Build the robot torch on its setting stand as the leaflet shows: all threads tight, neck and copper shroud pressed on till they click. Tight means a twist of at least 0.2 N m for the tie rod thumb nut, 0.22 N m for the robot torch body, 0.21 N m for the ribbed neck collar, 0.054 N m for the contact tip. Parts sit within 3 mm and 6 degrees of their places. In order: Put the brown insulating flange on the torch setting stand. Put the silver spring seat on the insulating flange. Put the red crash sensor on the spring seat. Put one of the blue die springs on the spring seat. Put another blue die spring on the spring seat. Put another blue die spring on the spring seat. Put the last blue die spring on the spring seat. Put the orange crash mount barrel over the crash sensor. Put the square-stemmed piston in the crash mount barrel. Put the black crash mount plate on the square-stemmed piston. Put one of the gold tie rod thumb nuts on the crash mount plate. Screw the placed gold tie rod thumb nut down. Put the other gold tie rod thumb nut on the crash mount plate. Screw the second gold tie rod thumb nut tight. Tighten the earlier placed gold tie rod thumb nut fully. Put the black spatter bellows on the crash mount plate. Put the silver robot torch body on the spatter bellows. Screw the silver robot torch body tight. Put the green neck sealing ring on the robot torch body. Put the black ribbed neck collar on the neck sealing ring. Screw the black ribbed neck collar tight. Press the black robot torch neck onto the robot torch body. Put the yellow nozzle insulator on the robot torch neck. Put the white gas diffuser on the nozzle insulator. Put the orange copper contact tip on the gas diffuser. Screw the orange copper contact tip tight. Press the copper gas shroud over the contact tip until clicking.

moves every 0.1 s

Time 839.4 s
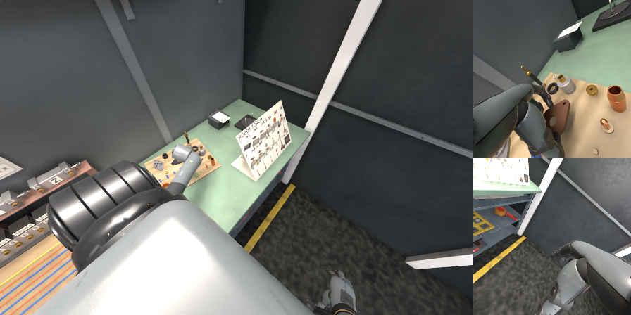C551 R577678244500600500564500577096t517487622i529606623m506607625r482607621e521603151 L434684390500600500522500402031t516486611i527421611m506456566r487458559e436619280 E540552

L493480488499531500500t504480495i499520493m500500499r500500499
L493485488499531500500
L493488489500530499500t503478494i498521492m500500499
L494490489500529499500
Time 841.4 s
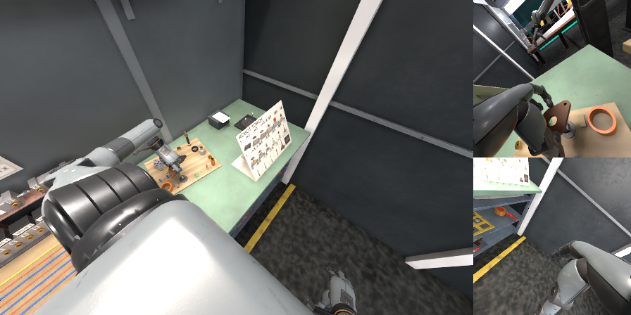C551 R577678244500600500564500577096t517487622i529606623m506607625r482607621e521603151 L419668364500600501415499552031t516486611i527421611m506455564r486457557e403585299 E540552

L491496486499537501500
L491496487499535501500
L492497488499530500500
L495497491499522500500
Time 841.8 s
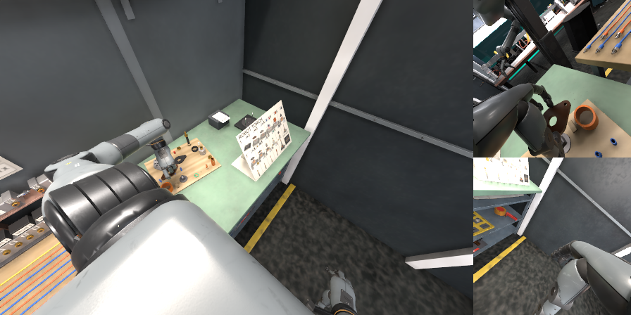C551 R577678244500600500564500577096t517487622i529606623m506607625r482607621e521603151 L415667358500600500449500586031t516486611i527421611m506455564r486457557e403582302 E540552

L497499494499514501500
hold
hold
hold
hold
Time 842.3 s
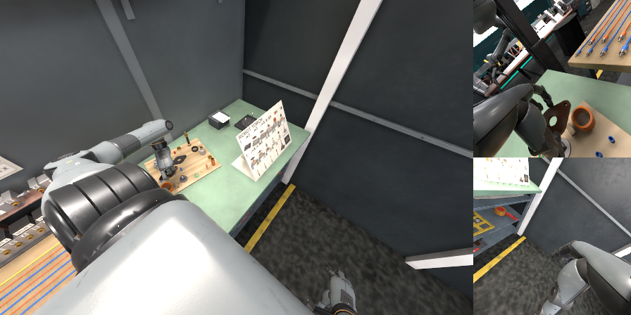C551 R577678244500600500564500577096t517487622i529606623m506607625r482607621e521603151 L415667357499600500456500590031t516486611i527421611m506455564r486457557e403581302 E540552

L500499500 B504500500
B511500500
B520500500
B529500501
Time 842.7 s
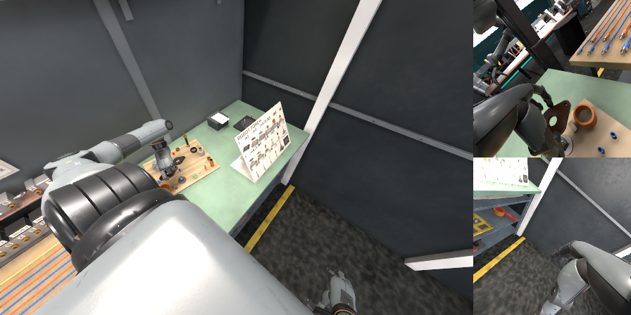C551 R577678244501600501564499577096t517487622i529606623m506607625r482607621e522603152 L415666358500600500456500590031t516486611i527421611m506455564r486457557e404581304 E540552

Lt506474492i498525490 B538500501
B545500501
B551500501
B557500501
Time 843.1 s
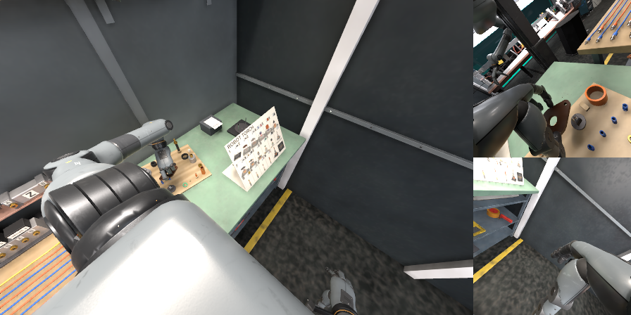C551 R577678244500600500564499577096t517487622i529606623m506607625r482607621e521603151 L415666357499600500456500590031t518486611i527421611m506455564r486457557e403581303 E540552

B561500501
B565500500
B568500500
B569500500
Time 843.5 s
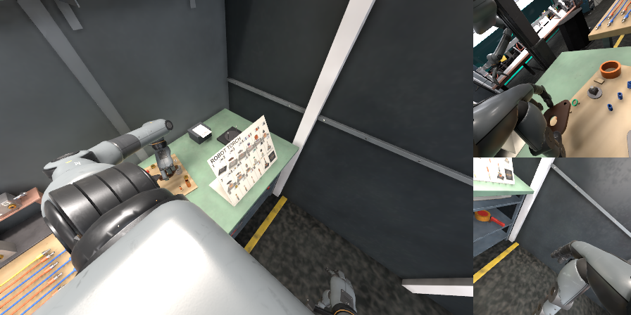C551 R577678244500600500564500577096t517487622i529606623m506607625r482607621e521603151 L415666357499600500456500590031t518486611i527421611m506455564r486457557e403581303 E540552

B569500500
B568500500
B566500501
B563500501
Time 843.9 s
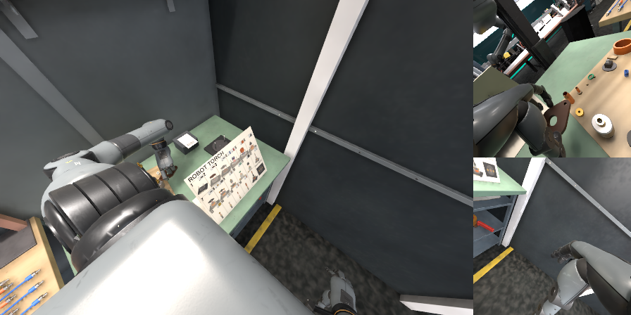C551 R577678244500600500564500577096t517487622i529606623m506607625r482607621e521603151 L415666357499600500456500590031t518486611i527421611m506455564r486457557e403581302 E540552

B558500501
B553500500
B547500500
B541500500
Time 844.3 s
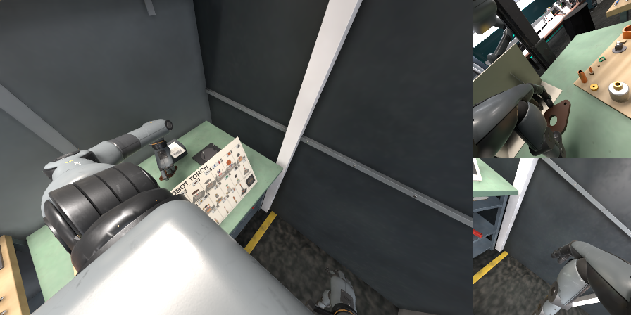C551 R577678244500600500564500577096t517487622i529606623m506607625r482607621e521603151 L415666357499600500456500590031t518486611i527421611m506455564r486457557e402581302 E540552

B532500500
B524500500
B515500500
B507500500
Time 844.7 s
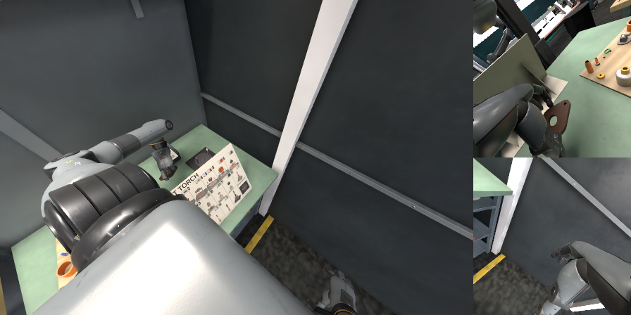C551 R577678243500600500564500577096t517487622i529606623m506607625r482607621e520603150 L415667357499600500456500590031t518486611i527421611m506455564r486457557e402581302 E540552

hold
B500500500
B501500500
B503500499
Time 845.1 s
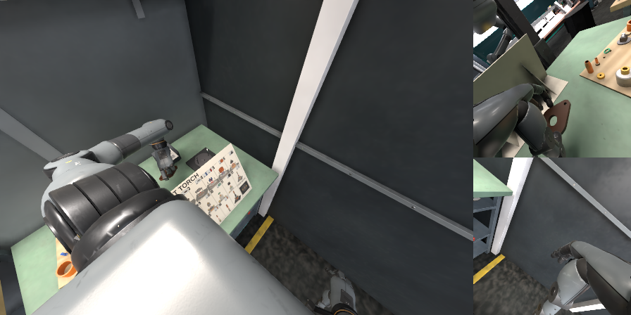C551 R577678244500600500564499577096t517487622i529606623m506607625r482607621e522603152 L415666357499600500456500590031t518486611i527421611m506455564r486457557e403581303 E540552

B504500499
B505500499
B506500500
B507500500
